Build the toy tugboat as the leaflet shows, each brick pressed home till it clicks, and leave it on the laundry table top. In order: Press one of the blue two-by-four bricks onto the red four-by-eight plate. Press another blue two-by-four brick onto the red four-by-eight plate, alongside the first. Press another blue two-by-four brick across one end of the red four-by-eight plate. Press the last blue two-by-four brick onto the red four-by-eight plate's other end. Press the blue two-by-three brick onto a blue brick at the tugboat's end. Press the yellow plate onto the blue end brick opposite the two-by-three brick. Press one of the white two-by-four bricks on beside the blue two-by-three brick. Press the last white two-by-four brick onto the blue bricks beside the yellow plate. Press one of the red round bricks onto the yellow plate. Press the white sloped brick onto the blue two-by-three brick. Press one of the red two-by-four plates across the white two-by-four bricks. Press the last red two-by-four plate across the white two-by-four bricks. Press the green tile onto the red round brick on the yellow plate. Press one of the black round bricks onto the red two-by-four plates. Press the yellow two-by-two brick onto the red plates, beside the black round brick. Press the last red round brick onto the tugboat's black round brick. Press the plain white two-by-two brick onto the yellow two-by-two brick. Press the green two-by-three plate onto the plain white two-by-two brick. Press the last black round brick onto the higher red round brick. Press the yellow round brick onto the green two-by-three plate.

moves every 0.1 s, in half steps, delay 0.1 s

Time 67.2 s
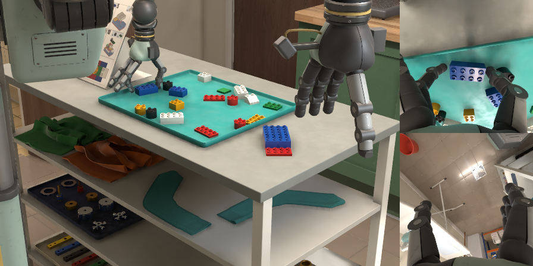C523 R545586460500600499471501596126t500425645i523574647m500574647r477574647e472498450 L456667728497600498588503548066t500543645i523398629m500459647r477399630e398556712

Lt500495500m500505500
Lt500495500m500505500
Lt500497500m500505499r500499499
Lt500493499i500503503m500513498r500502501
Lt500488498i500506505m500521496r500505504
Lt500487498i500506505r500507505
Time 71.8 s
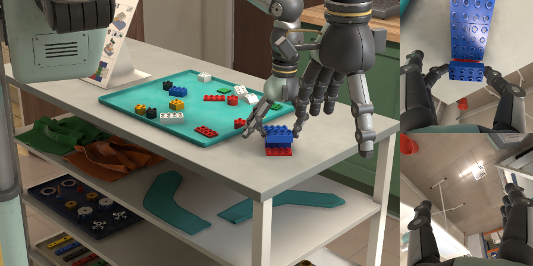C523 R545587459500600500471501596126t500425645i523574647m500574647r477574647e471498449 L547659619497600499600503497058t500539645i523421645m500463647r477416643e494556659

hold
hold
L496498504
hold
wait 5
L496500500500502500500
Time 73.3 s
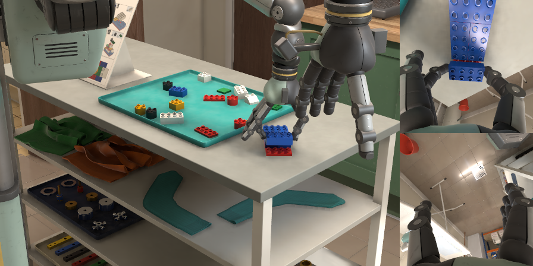C523 R545587459500600500471501596126t500425645i523574647m500574647r477574647e471498449 L547661619496600500600504496058t500539645i523421645m500463647r477416643e495558658

L496508502
L498508502
L498508500
L496508502
L496508502
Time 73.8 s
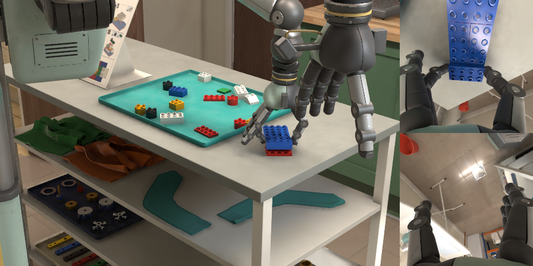C523 R545587459500600500471501596126t500425645i523574647m500574647r477574647e471498449 L546664619496600500600504496058t500539645i523421645m500463647r477416643e495559658

L498508502
L498508500
L496506500
L496504500
hold
hold
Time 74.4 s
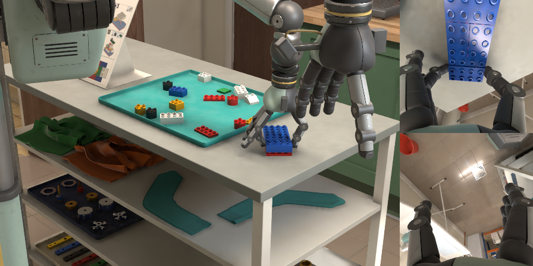C523 R545587459500600500471501596126t500425645i523574647m500574647r477574647e471498449 L547665619497600500600503497058t500539645i523421645m500463647r477416643e495560657

Lt500489498m500516497r500496498
Lt500496500m500505500r500499499
Lt500501500m500500501r500501500
Lm500499500r500501501
Lt500501500
Lt500501500
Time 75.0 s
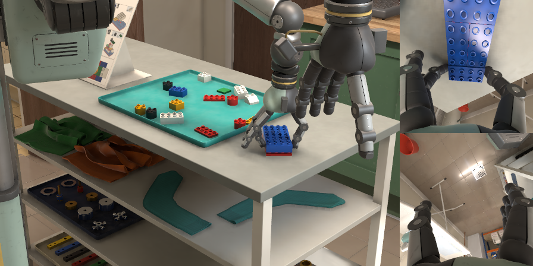C523 R545587459500600500471501596126t500425645i523574647m500574647r477574647e471498449 L546666619496600500600504497062t500541645i523421645m500461647r477415643e495561657

Lt500503500i500496498m500497500r500497499
Lt500507500i500490494m500493500r500492495
Li500484490m500494500r500488492
L498498502t500504500i500484489r500492494
L498496502t500501500i500488491m500499500r500490492
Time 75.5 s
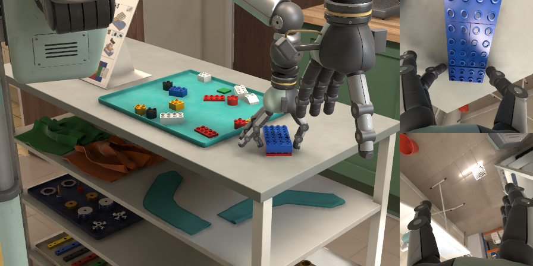C523 R545587459500600500471501596126t500425645i523574647m500574647r477574647e471498449 L546666619496600500600504496073t500547645i523406636m500455647r477406636e495561657

L498490502i500492494
L498482500i500495496r500494495
L496472498500500498500r500497497
L496464496500500496500i500499499r500498498
L496466494500498494500
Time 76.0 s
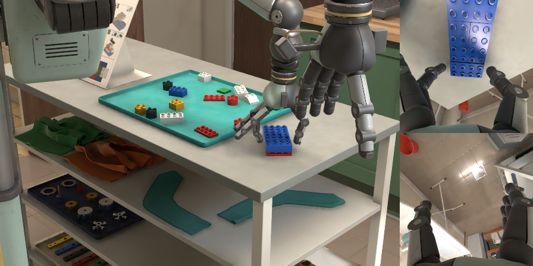C523 R545587459500600500471501596126t500425645i523574647m500574647r477574647e471498449 L546660619498600500600502496073t500547645i523398630m500455647r477399630e494557659

L496476494
L496488496i500498498
hold
hold
hold
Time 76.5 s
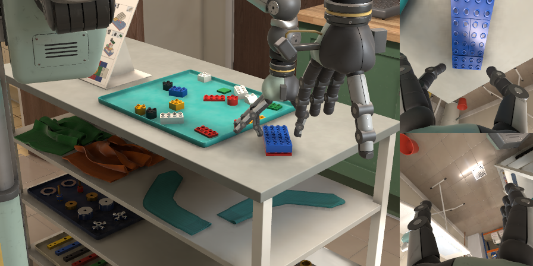C523 R545587459500600500471501596126t500425645i523574647m500574647r477574647e471498449 L546657618499600500600501497073t500547645i523400631m500455647r477398629e494556660

Lt500490500i500496496m500509500r500499499
Lt500477501m500514501
Lm500511502r500499499
Lt500480501i500496496m500511502
Lt500480499m500512501
Lm500513500
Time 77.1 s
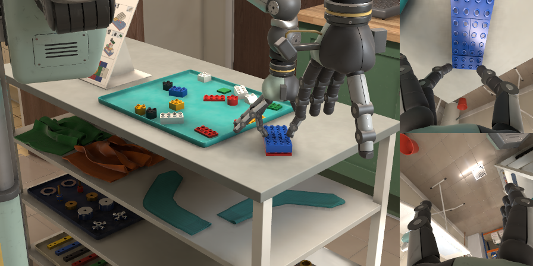C523 R545587459500600500471501596126t500425645i523574647m500574647r477574647e471498449 L546657618499600500600501497037t500524646i523399630m500469649r477397628e494556660

Lm500514499
Lm500514498
Lm500511498
hold
hold
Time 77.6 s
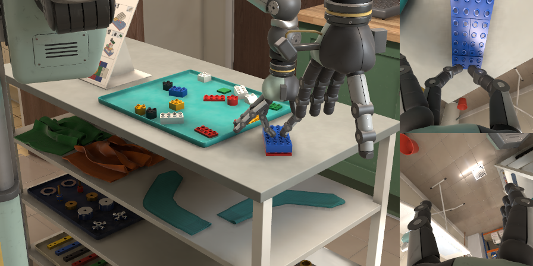C523 R545587459500600500471501596126t500425645i523574647m500574647r477574647e471498449 L546657618499600500600501497005t500511645i523398630m500489647r477397628e494556660

hold
L498506500502500498500
L498512498
L496514500
L496514502
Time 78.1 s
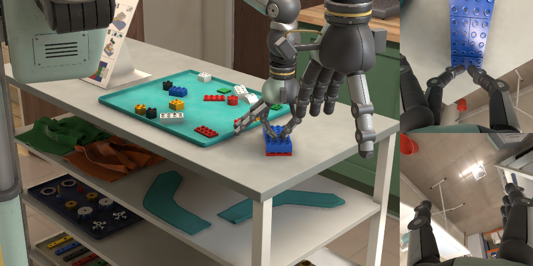C523 R545587459500600500471501596126t500425645i523574647m500574647r477574647e471498449 L546660617500600501600500497003t500511645i523398630m500490647r477397628e494557659

L496518502
L496524502
L496532502m500498502
L498538504t500500499m500495504
L494534504m500493504
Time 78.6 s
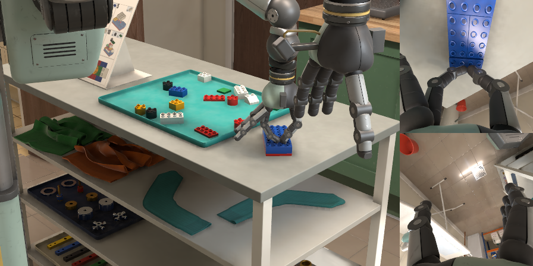C523 R545587459501600500471501596126t500425645i523574647m500574647r477574647e472498450 L547662617501600501600499497000t500509643i523398630m500495644r477397628e495559658

L490526502t500504502m500490505
L494510502t500506504m500488505
L496492502
L496478500t500502502m500493503
L496468500t500501501m500492504
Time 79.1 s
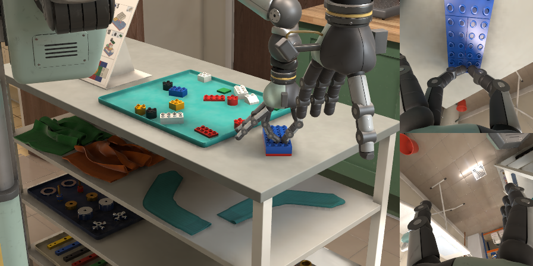C523 R546587459500600500471501596126t500425645i523574647m500574647r477574647e472498450 L547661617500600501600500497006t500513646i523398630m500489647r477397628e495558658

L494468502m500498501
L494476502t500499499m500502499
L498488500
Lm500503499
L498498502
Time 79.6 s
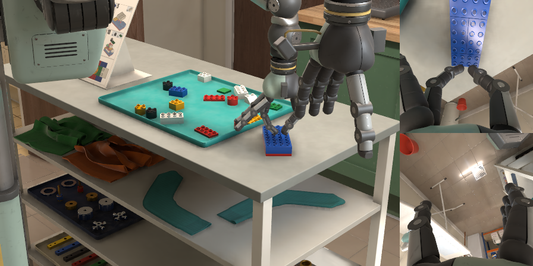C523 R545587459500600500471501596126t500425645i523574647m500574647r477574647e471498449 L547656617500600501600500497005t500512645i523398630m500489647r477397628e494555659

hold
Lt500502500i500498498m500499500r500501501
L489492513t500505500m500495500
L481488527500498500500t500508500m500492500e489486523
L466490552500492500500t500511500m500489500
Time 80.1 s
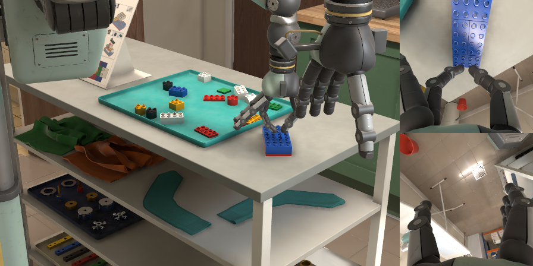C523 R545587459500600500471500596126t500425645i523574647m500574647r477574647e471498449 L545655620500600501600500498012t500515645i523398630m500486647r477398629e493554662

L453496570500486500500t500512500m500488500
L446498585498478500500t500513500m500488500
L442500587498472502500t500509500
L442500587500470502500
L442500587500470502500
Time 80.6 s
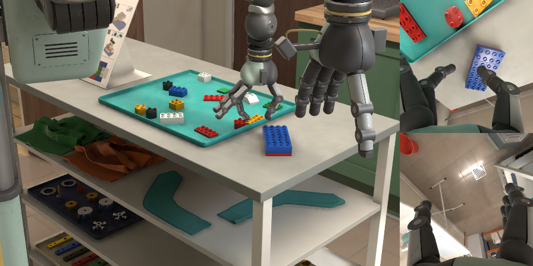C523 R545586460500600500471501596126t500425645i523574647m500574647r477574647e471498450 L532654641499600500598501519040t500530645i523398630m500472647r477398629e480553683

L442500589500468502500
Re506500502 L442502589500468502500e435496559
L442502587500470502500i500498498
L442500587500470502500
L442500589498470502500
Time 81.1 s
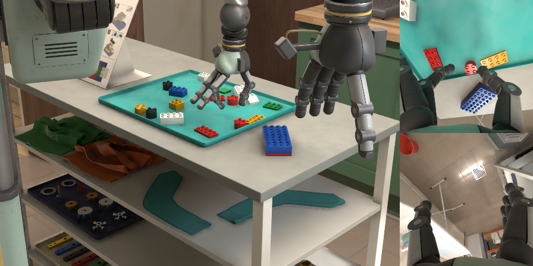C523 R545587459500600500471500596126t500425645i523574647m500574647r477574647e471498449 L516655665498600499588502547042t500531645i523399630m500471647r477398629e460553700

L442502587498470500500
L442502589500470500500
L442500587500470502500
L444500587500470502500e435496525
L444500587500468502500e435496519
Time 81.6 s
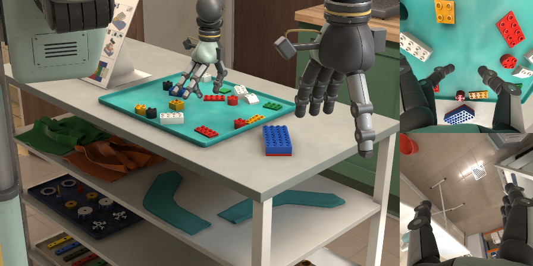C523 R545586460500600500471501596126t500425645i523574647m500574647r477574647e472498449 L501655689498600498572503570042t500531645i523399630m500471647r477398629e439553710

L442500587500468500500e433498519
L442502585498470500500
L442502587498472500500
L446502583500474500500
L451506572500480502500
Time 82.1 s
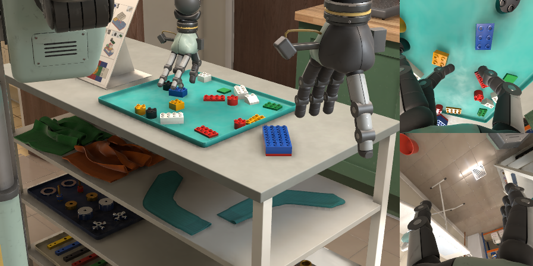C523 R545586460500600499471501596126t500425645i523574647m500574647r477574647e472498449 L486656712498600496550505587042t500531645i523399630m500471647r477398629e421554713

L461510558500488502500
L474514539
L485516519
L494508506
hold
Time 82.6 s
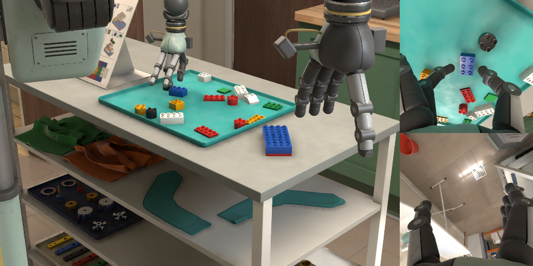C523 R545586460500600499471501596126t500425645i523574647m500574647r477574647e472498449 L480660722498600495545505589042t500531645i523399630m500471647r477398629e417555713

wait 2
L498500498
L498502498
L500512498
L502522496
L500524496
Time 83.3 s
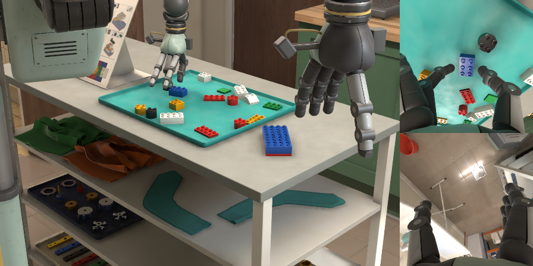C523 R545586460500600499471501596126t500425645i523574647m500574647r477574647e472498449 L480661722497600496545505589042t500531645i523399630m500471647r477398629e418556713

L498520498
L498516500
L498512500500500498500
L498506498
hold
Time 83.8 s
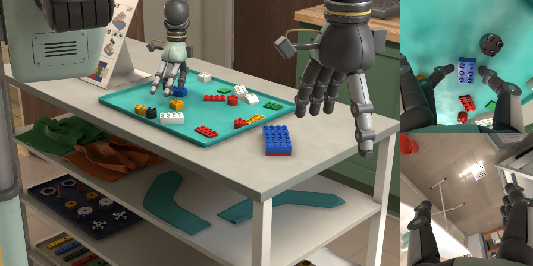C523 R545586460500600499471501596126t500425645i523574647m500574647r477574647e472498449 L480667721498600495545505589042t500531645i523399630m500471647r477398629e419557713

hold
hold
hold
L500498498
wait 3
Lt500496500i500499499m500504500
Lt500493500m500508500
Lt500493500m500506500
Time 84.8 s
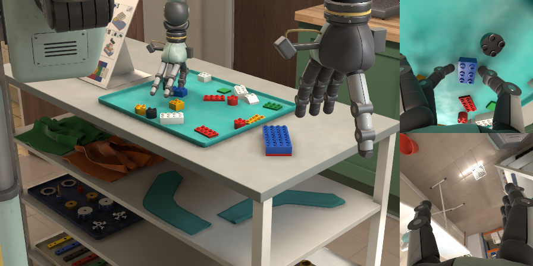C523 R545586460500600499471501596126t500425645i523574647m500574647r477574647e472498449 L480667721498600495545505589039t500529645i523399631m500473647r477398629e419557713

Lt500495500m500506500
Lt500495500m500505500
Lt500497499m500506498
Lt500492497i500501501m500513495r500505504
Lt500488495i500504503m500519492r500506505
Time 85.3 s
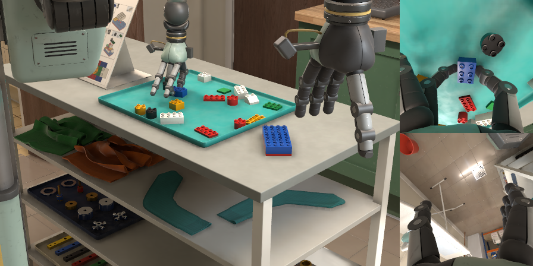C523 R545586460500600499471501596126t500425645i523574647m500574647r477574647e472498449 L480667721498600495545505589027t500524645i523400632m500479647r477399630e419557713

Lt500487496i500507505m500519493r500506505
Lt500487496i500507505m500519493r500506505
Li500507505r500506505
Li500507504r500507505
Li500507504r500507504
